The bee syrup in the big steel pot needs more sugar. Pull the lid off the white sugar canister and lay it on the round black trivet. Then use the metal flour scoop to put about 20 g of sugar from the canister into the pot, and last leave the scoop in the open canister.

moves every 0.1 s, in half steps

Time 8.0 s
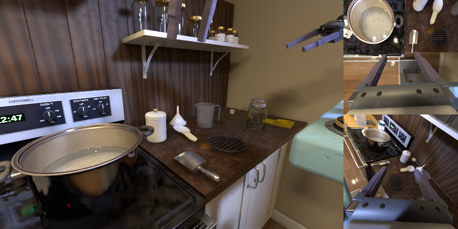C515 R610483403412545515504476597080e635415340 L508486338483595527573493568080e584415288

hold
R500500507
R500502519499500498500
R497504541497500495500
R492508568493500492500
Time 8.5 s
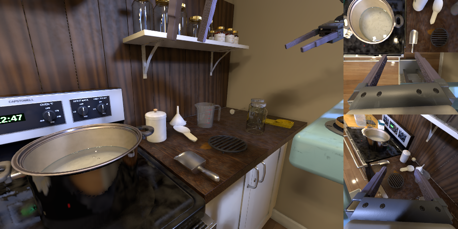C515 R610483406412546514504476597080e637414342 L508486338483595527573493568080e584415288

R480512596492502491500
R468518617491502489497
R450522628492504491500
R435526630492504491500
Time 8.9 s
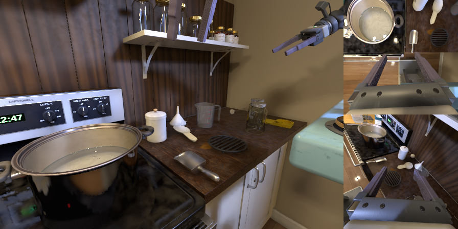C515 R606486422415551512503481598077e643413355 L508486339483595528573493568080e584415288

R421530624492506491500
R409532617493506492500
R399534607493506492500
R391536598494506494497
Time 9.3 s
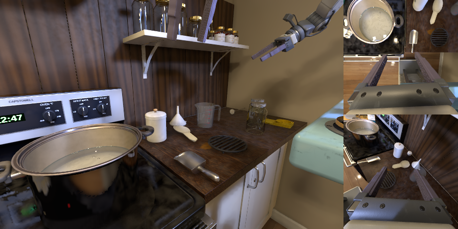C515 R593490441418555512504485599077e643416371 L508486339483595528573493568080e584415288

R382540587494506494500
R376542577495506496500
R370544566493508497500
R366544557493508497500
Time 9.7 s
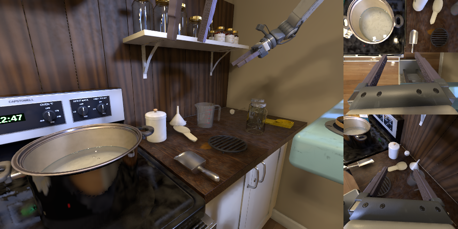C515 R574497454420558512506488599074e636420385 L508486339483595527573493568080e584415288

R362546545495508499500
R360546535495506499500
R358548524495506499500
R357548513495506499497
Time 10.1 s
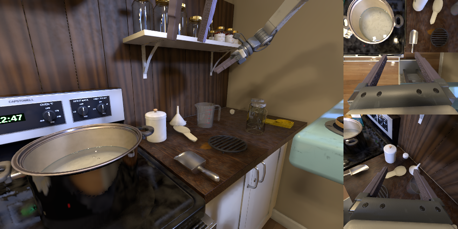C515 R552504460421560512509492599074e626427394 L508486339483595527573493568080e584415288

R358552504495508499500
R357552495495508499500
R358554485496508500500
R360554476496506500500
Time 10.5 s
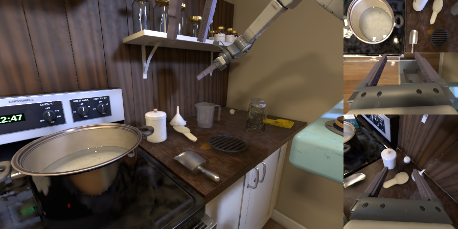C515 R530512460422561513513495599071e613434399 L508486339483595527573493568080e584415288

R363556465496506500500
R365556457496506500500
R370558454494506501500
R377560455496506500496
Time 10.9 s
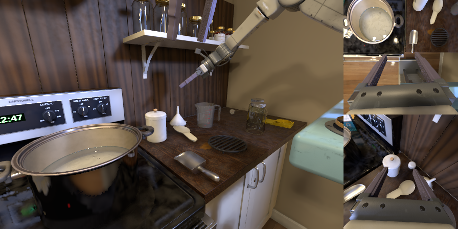C515 R511520455422561514516497599071e600443399 L508486339483595527573493568080e584415288

R385566464496504500500
R394574475497504499495
R406576486
R419574497
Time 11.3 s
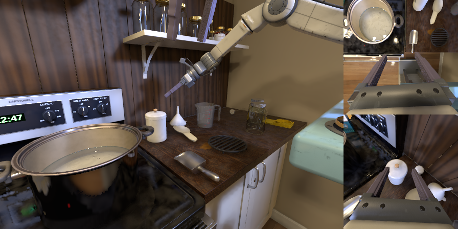C515 R491532450423562514518500598064e588455399 L508486339483595527573493568080e584415288

R437562503
R455546506
R473530505
hold
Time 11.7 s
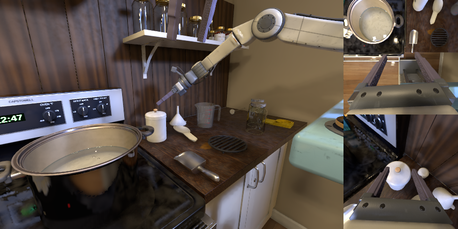C515 R483541450423562515518500598064e582466401 L508486339483595527573493568080e584415288

hold
hold
hold
R495508499498500501495
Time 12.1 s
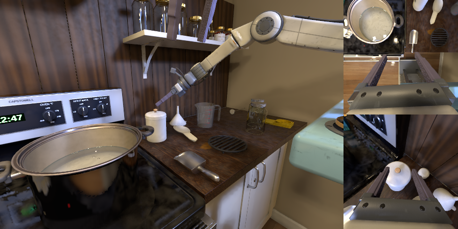C515 R482542450423562515519500598064e582467401 L508486339483595527573493568080e584415288

R489516497499500503477
R480532493
R473542493
R469542495
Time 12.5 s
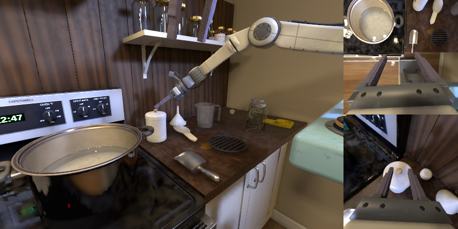C515 R479546449422561514518500598041e580471401 L508486339483595527573493568080e584415288

R472540496
R478528499
R485518502
hold
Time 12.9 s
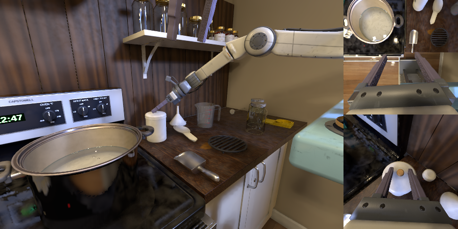C515 R475551449422561515519500598041e578478401 L508486339483595527573493568080e584415288

R496506500
hold
hold
hold
R502504499499500498460
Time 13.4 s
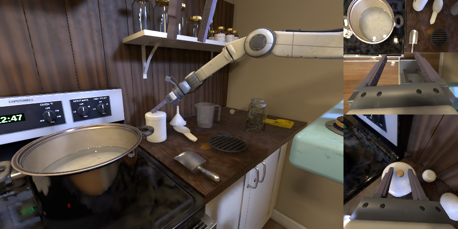C515 R475551450422561515519500598041e577479401 L508486338483595527573493568080e584415288

hold
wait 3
R503502501
R503498501
R503492501
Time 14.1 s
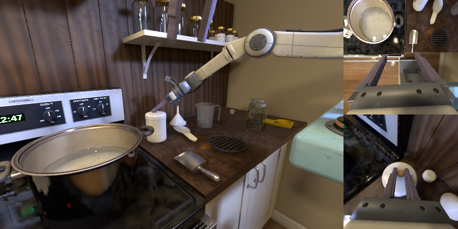C515 R475551449422561515518500598020e577479401 L508486338483595527573493568080e584415288

R503484501
R502470499
R502460499
R506452499
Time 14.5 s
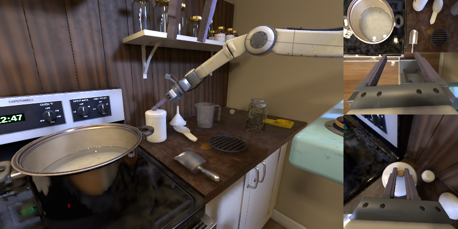C515 R475547449422561515519500598020e578477401 L508486339483595527573493568080e584415288

R514446496
R528448493
R546452487
R568460481
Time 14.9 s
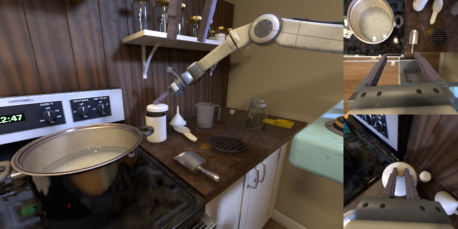C515 R478540448422561515519500598020e580468399 L508486339483595527573493568080e584415288

R586466476
R600468473
R607470469
R605472470
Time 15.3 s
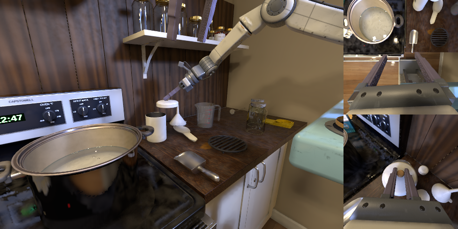C515 R493534445422561515519500598020e588452397 L508486339483595527573493568080e584415288

R595474471
R574480476
R554486484
R532492490
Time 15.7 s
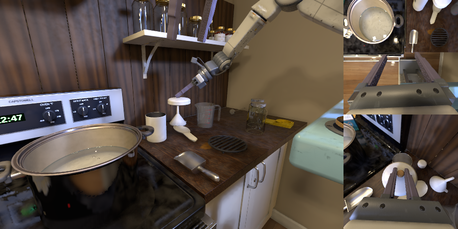C515 R506531441422561515519500598020e596442395 L508486339483595527573493568080e584415288

hold
hold
R502500499
hold
hold
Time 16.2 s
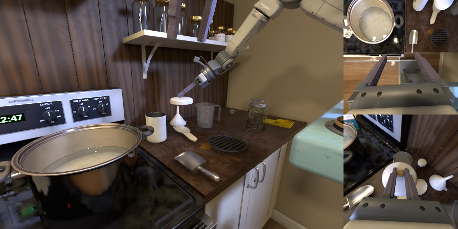C515 R508530440422561514518500598020e597441394 L508486339483595527573493568080e584415288

R510506497 L497508507498502497500
R524514493 L494518517496504493497
R546526487 L488538535493506488500
R566538482498500501500 L484558551490508483496
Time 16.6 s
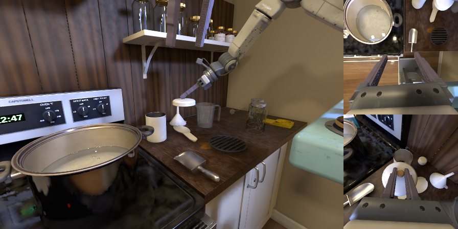C515 R512533439422561514518500598020e598441395 L507489342487596525574492567073e580414290

R587550474 L483580569486510476500
R602560472 L484598579484514473497
R613566470 L492612584481514472500
R619568469502500499500 L500620582481514472500
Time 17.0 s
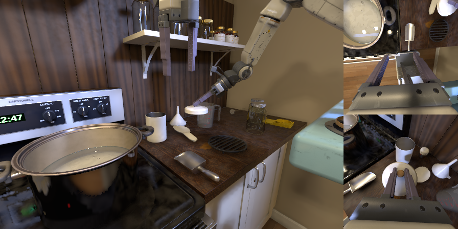C515 R525541435422561514518501598020e602440397 L505502352501598518576488563070e561414302

R619568466 L509624578480514475500
R618568467 L518628573478514476495
R612568468 L526630566479514477500
R605570470 L533632559479514480497
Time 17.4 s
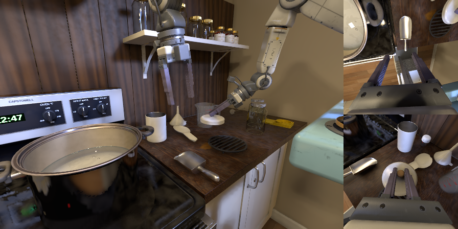C515 R546553429422561514518500598020e606442403 L507525365517598504579484559062e543421319

R593572472 L539634549480512482500
R582574474 L542634540482512485500
R568572478 L544634527486508488500
R557566482 L545634513492506491500
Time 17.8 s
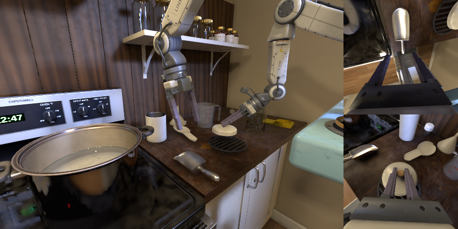C515 R558564426422561514518500598020e609450413 L514546371525596493581483556062e534432335

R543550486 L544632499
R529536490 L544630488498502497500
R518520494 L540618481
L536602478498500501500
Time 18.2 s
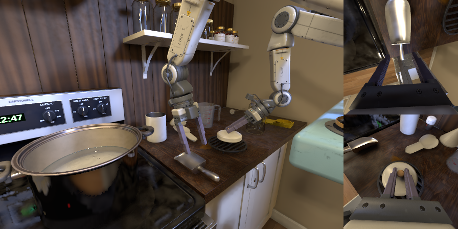C515 R563570424422561514518500598020e611457418 L519564370528596491582482555062e529442344

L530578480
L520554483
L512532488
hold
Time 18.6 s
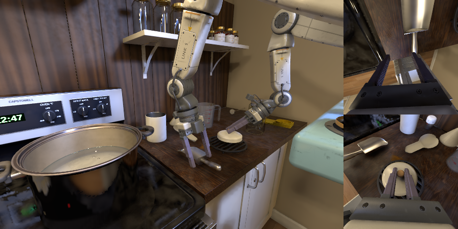C515 R563570424422561514518500598020e611458419 L523574367527596491582482555062e527448348

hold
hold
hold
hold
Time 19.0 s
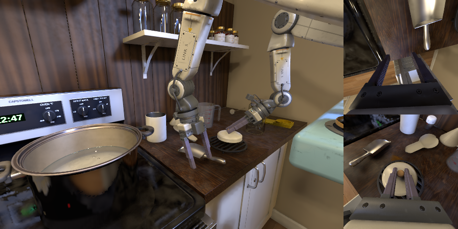C515 R563570424422561514518500598020e611458419 L524575367527596491582482555062e527448348

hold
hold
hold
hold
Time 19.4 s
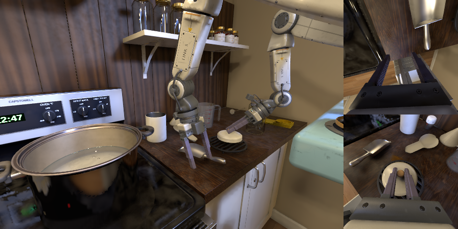C515 R563570424422561514518500598020e611458419 L524575367527596491582482555062e527448348

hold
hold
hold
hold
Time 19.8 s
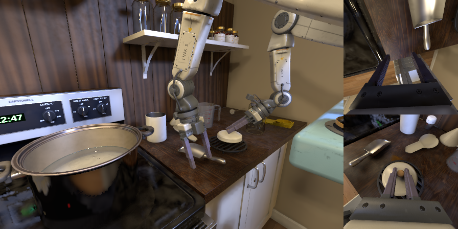C515 R563570424422561514518500598020e611458419 L524575367527596491582482555062e527448348

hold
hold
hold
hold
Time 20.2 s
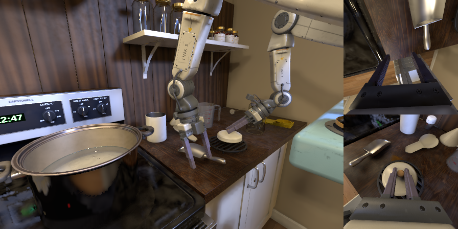C515 R563570424422561514518500598020e611458419 L524575367527596491582482555062e527448348

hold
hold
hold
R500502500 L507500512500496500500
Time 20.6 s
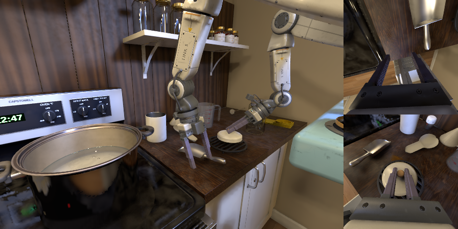C515 R563570424422561514518500598020e611458419 L524575367527596491582482555062e527448348

R500504500 L514498527502492499491
R500510500 L527496554503484498500
R500514500 L538496575507478496493
R500518500 L544496590508474493500
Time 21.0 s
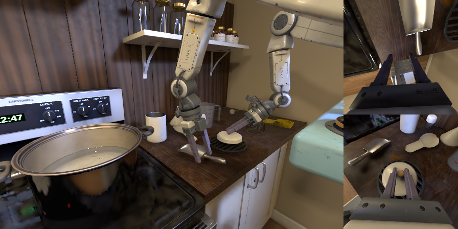C515 R563572424422561514518500598020e611459419 L528574375529596495576480561046e529448350

R500520500502502499500 L548500592508472493497
R500518500 L542512578506476494500
R500518500 L535526558504482495496
R500514500 L524542539502488496500
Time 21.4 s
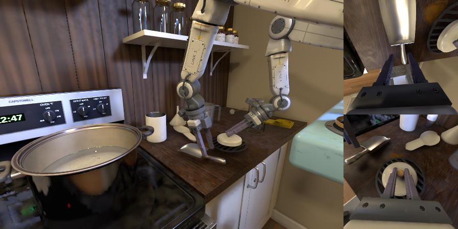C515 R563575424423562515519500598020e610462420 L534577387532595501568476570039e533452355

R500512500 L515550526501492497495
R500510500 L510552517
R500510500 L507548512
R500508500 L502536508500498500500
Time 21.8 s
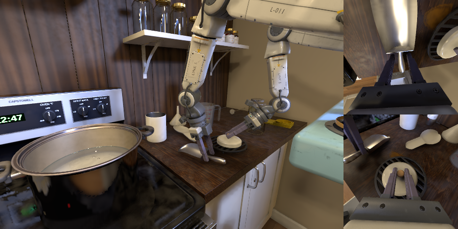C515 R563576424423562515519500598020e609464421 L536584390533595502566476572034e532458359

L501524506
L499514503
hold
hold
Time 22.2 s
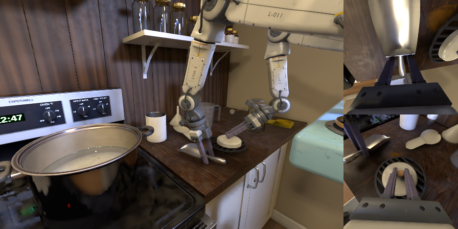C515 R563577424422561515519500598020e609465421 L536587391532595502565476572034e532461361

hold
R502504499500500500524 L500500500500500500466
hold
hold
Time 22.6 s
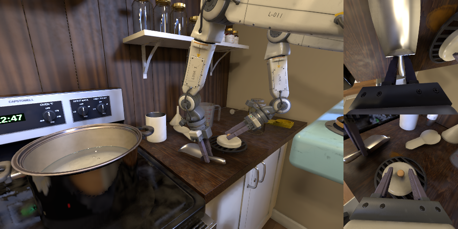C515 R563577424422561515519500598044e610465422 L536587391532595502565476572016e532461361

hold
R500502500 L500498500
R500494500 L498492501500502500500
R500482500499498498505 L496484500501504502500
R501460502501498502500 L492472502503512505500
R503438505501494506512 L489464504505520509500
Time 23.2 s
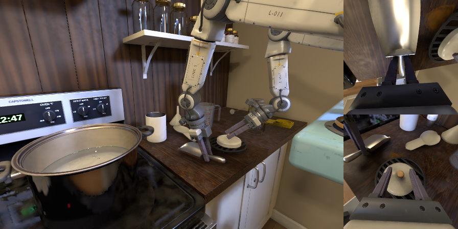C515 R563574424422561515518500598049e610462421 L535585391532595502567476570016e532460360

R510420513501490513500 L488458507507530512500
R518406519501484521507 L487458510508538514500
R529398525501478529500 L487458513509544518500
R538396529503474536507 L488460514510546520500
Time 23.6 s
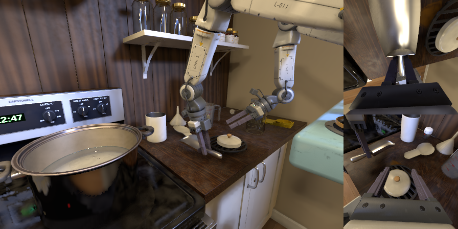C515 R565561427416553510512501599063e620454420 L533579392525597501580479556016e535454358

R541404526503472536500 L487460517510548520500
R544416523503472533500 L488460519510548520500
R537436515502478527500 L489458521510550520500
R529454510500484519500 L490456522510550520500
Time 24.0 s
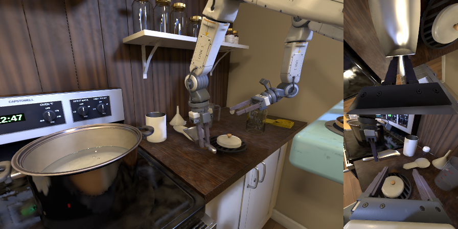C515 R572547431407537498497500600070e633451421 L531573395515599500594486532016e540449357

R516472504500490512500 L491456524511550522500
R508486502 L490456527511548522500
L490458529512548521500
L487460533512548521500
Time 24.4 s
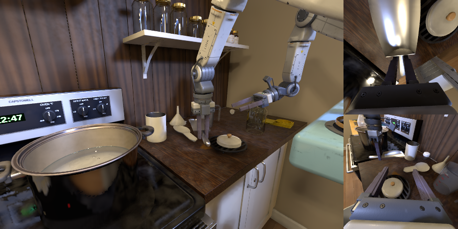C515 R574544432406532494493500600070e636451421 L530566399504600503600496505016e545444355

L483466538514548520500
L478474546516546519500
L471482552520546518500
L465488558523546519500
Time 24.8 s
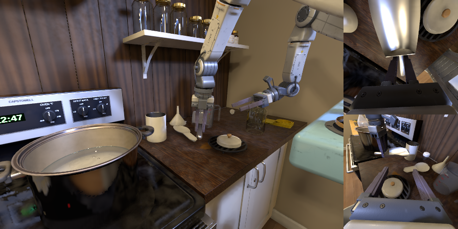C515 R574544432406532494493499600070e636451421 L527561405495599512598507480016e547442354

L460490561524544521500
L457490561525544522500
L457488561523544523500
L458486558522544524500
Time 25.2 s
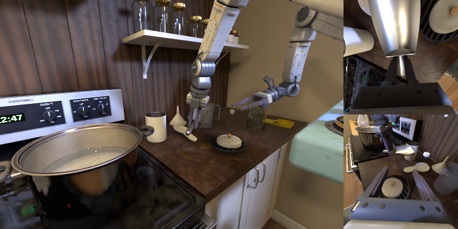C515 R574544432406532494493499600070e636451421 L520560415489596526588522459016e546443354

L458484558521542527500
L457482556520540530500
L457478556520540530500
L457476553518540531500
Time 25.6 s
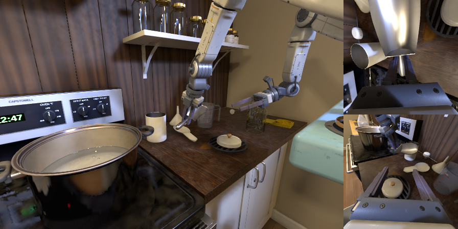C515 R574544432406532494493499600070e636451421 L514557424482590540572539443016e544444355

L457474553518538534500
L458472551516538535500
L457470549517536536500
L458468546515536537500
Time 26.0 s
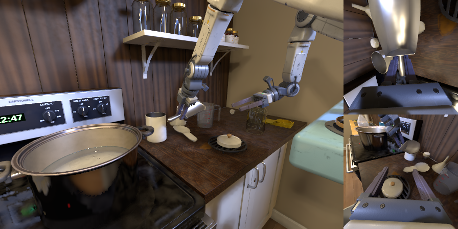C515 R574544432406532494493499600070e636451421 L507553432476582552551556435016e542446355

L458466543515534540500
L457464542514532543500
L457460542512530544500
L458460539511530545500
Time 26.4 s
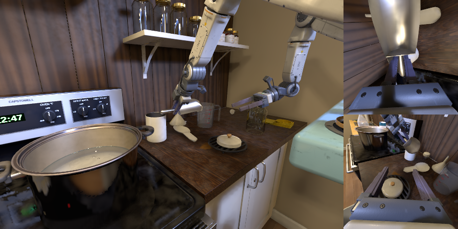C515 R574544432406532494493499600070e636451421 L501549438471573562528568432016e541447356

L460458538511528545500
L460458535509528546500
L461456533509526546500
L460454531507524547500
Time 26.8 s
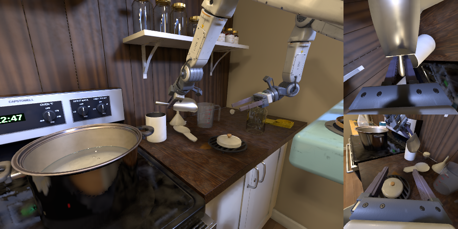C515 R574544432406532494493499600070e636451421 L494542445464560571496575434016e539448356

L461452528508522549500
L462450525508520549500
L462450523506520550500
L464450522505518551500
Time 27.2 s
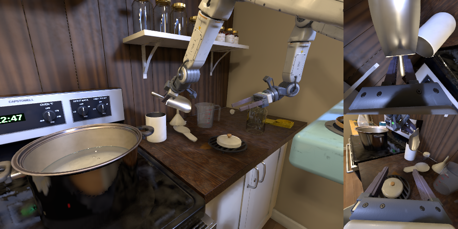C515 R574544432406532494493499600070e636451421 L488534449458547578469573439016e537450356

L465450519505516551500
L465448516506514552500
L466446513504512554500
L468446512504510554500
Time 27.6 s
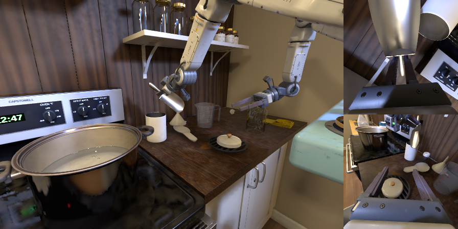C515 R574544432406532494493499600070e636451421 L482526452454532583444562445016e536451356

L470446509501508553500
L472448507501506553500
L474450504501506548500
L476456503501504544500
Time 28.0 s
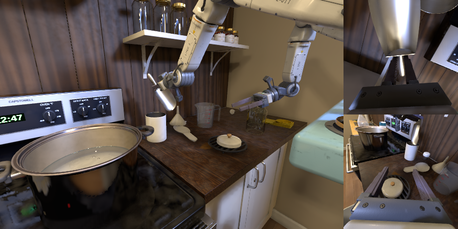C515 R574544432406532494493499600070e636451421 L478518453450518585427544448016e534452356

L482464501502502534500
L488474500501500525500
L493484500
hold
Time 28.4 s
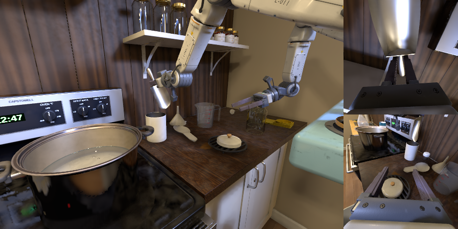C515 R574544432406532494493499600070e636451421 L475513453449509585420532449016e533453356

hold
hold
hold
L501500502499502505500
L499502503498502513500
